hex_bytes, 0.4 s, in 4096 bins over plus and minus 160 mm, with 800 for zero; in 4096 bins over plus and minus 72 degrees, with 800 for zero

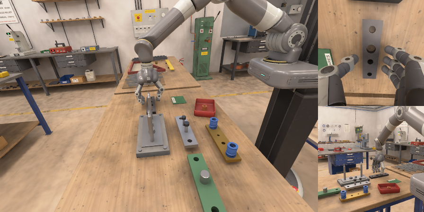R -75 360 753, 0 100 0, -100 0 -7, 64, tips 0 -45 176, 30 42 178, 0 42 178, -30 42 178. Camera 1261, -3 48 88, 100 7 0

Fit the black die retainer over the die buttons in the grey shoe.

7FD8029328007FF80C94D800800800800800800800800800800800800
